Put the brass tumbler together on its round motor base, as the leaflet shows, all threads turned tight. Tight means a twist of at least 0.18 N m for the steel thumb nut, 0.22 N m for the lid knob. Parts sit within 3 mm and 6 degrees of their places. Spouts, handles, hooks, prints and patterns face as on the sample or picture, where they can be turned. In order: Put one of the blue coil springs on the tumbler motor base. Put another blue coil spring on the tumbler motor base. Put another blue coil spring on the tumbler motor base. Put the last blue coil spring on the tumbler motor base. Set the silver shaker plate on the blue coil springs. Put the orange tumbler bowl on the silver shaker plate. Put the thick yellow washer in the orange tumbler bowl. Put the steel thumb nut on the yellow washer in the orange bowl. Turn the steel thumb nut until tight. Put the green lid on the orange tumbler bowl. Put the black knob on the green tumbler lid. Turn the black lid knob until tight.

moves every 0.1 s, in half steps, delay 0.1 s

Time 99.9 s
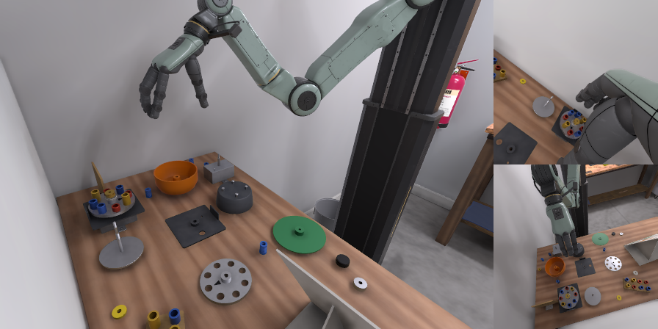C529 R460549412500600500423500436115t519487648i527625649m505626650r484626645e542549449

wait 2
Ri501500500m501500500r500488501
Ri502500500m502500500r500451492
Ri503500500m502500500r502429465
Rm502500500r503438437
Rr503470443
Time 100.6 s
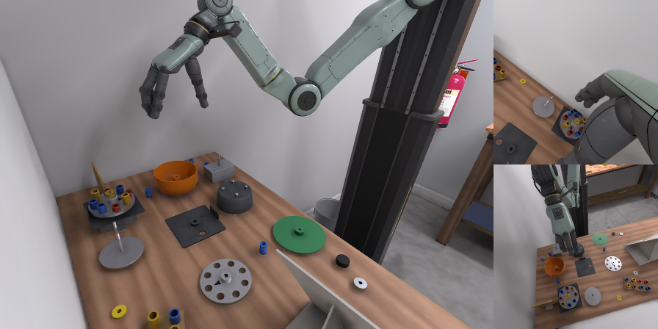C529 R460549412500600500423500436115t519487648i529625649m507626650r483578637e542549449

hold
Rr500500491
Ri500499500r500500498
R504504497t500504501i500494501m500496500
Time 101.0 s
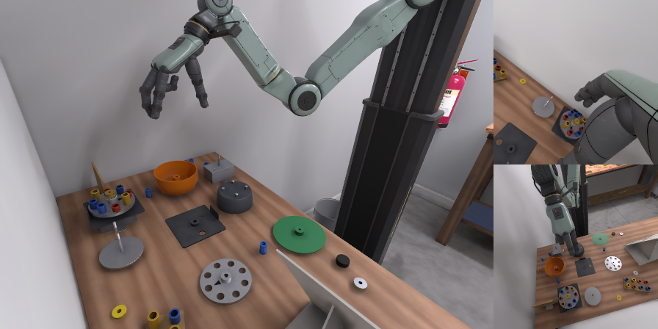C529 R460549412500600500423500436115t519487647i530625649m508626650r486548580e542549449

R507508495500502500500t500507501i500491501m500493500
R516520489500504500500t500510501i500489500m500490500
R526532484500508500500t500510500i500489500m500489500
R535542480500510500500t500511500i500489500m500489500
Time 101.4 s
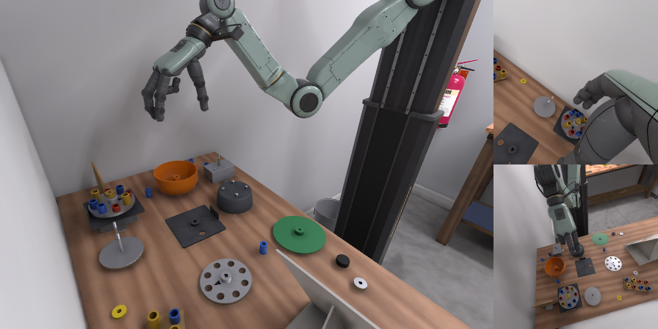C529 R462551411500600500422500437104t520494649i530615650m508619650r486548580e544551448

R544550474500510500500t500511500i501490500m500489500
R546556470500512500500t500511500i501489500m500489500
R548556470500512500500t500511500i500489500m500489500
R546556470500512500500t500511500i500489500m500489500
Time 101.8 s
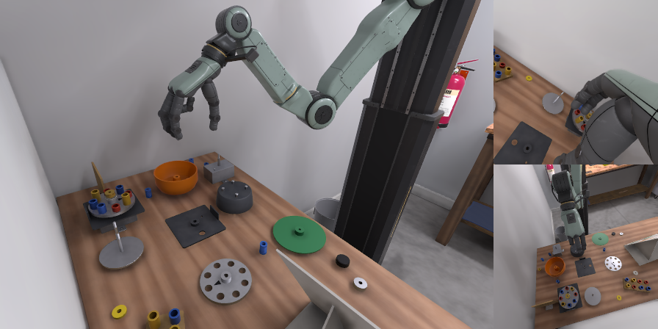C529 R471562405500600500417500444077t520507649i531602650m508605650r486548580e556560446

R546556472500512500500t500510500i500489500m500489500
R546556472500512500500t500510500i500489500m500489500
R546556470500512500500t500509500i500495500m500488500
R546556470500512500500t500509500i500495500m500495500
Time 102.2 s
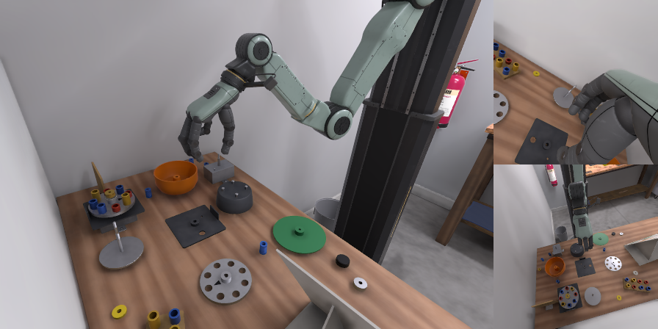C529 R481574399500600500412500453051t520520649i531588650m508591650r486548580e569567446

R546556470500512500500t500503500i500497500m500495500
R546556470500512500500t500503500
R548558472500512500500t500500499m500499500
R548558472500512500500t500510498i499495499m500495499r500500498
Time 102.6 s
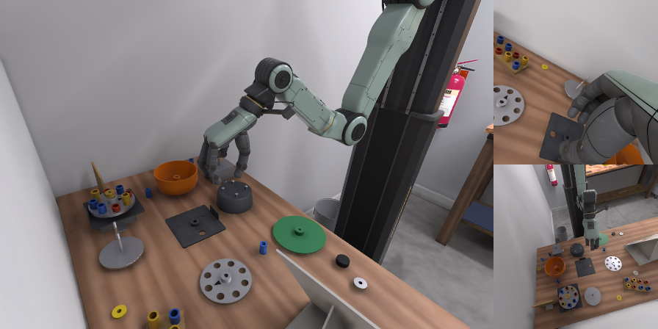C529 R492588391500600500407500462037t520527649i531583650m508583650r486548580e585573447

R546556470500512500500t500501500i500499500m500499500r501500500
R546554470500512500500t500503500i500498499m500498499r500500499
R546556472500512500500t500497501i500503500m500502500r500500501
R546556472500512500500i500502500
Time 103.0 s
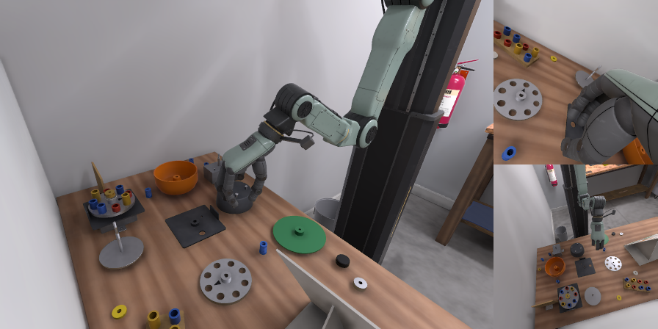C529 R502599386500600500404500470031t520531648i531581650m508581650r487548579e592575449

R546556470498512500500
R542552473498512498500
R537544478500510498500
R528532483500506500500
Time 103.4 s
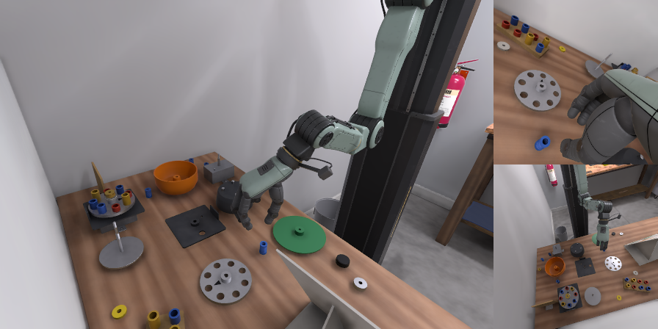C529 R512613379500600500402500481034t520529649i530583650m508583649r487548580e599576450

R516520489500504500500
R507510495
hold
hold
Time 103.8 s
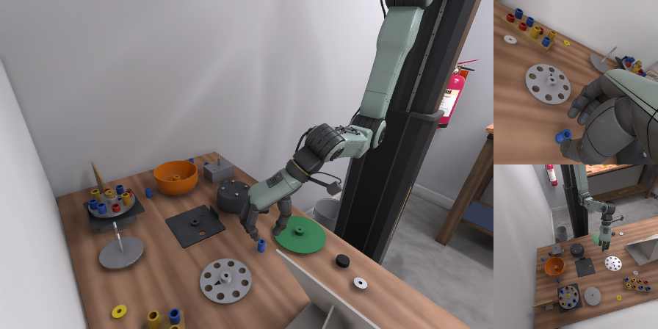C529 R516617377500600500401500483034t520529649i530583650m508583649r487548580e600576451

R500500500
R500496500
R500484500
R498476502
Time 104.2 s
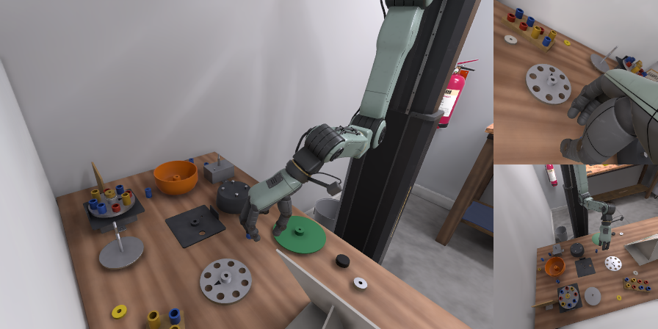C529 R516617377500600500401500483034t520529649i530583650m508583649r487548580e599576451

R497480505
R490492514
R479510530
R470524541
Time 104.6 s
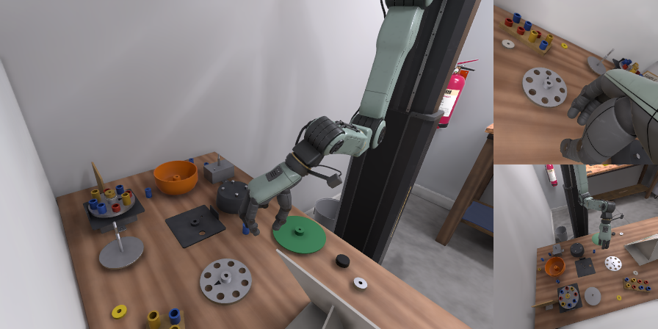C529 R515613378500600500401500483034t520529649i530583650m508583649r487548580e599576450

R474522537
R484514525
R494506511
hold
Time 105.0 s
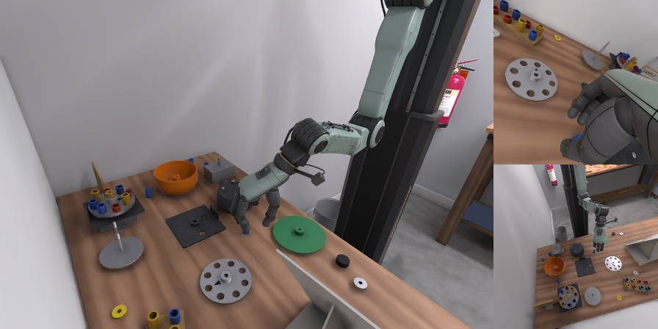C529 R509617385500600500401500483034t520529649i530583650m508583649r487548580e600576453

R500500500
hold
R500496500
R500484500
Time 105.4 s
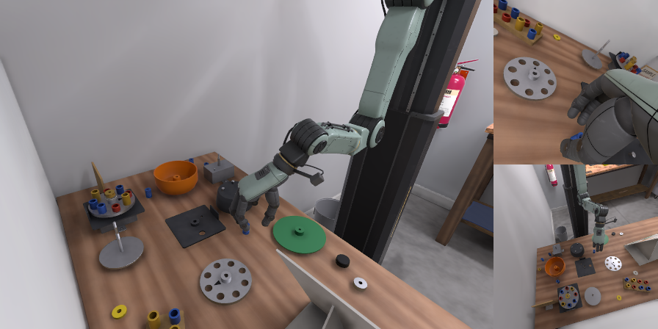C529 R509617386500600500401500483034t520529649i530583650m508583649r487548580e600576453

R500476500
R497482505
R492494513500498500500
R482514527500490500500
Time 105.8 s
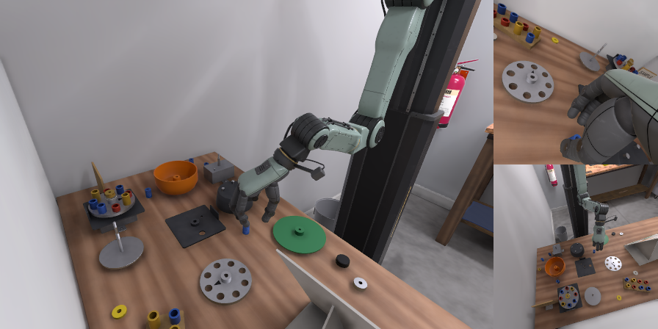C529 R509614386500600500401500483034t520529649i530583650m508583649r487548580e599576453

R476528537500486500500
R479526534500490500500
R488518522
R495508509500498500500
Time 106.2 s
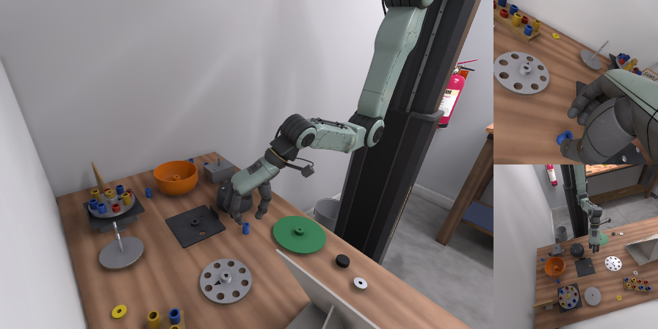C529 R505618393500600500403500476034t520529649i530583650m508583649r487548580e600577456

R498502502
hold
hold
R500508500
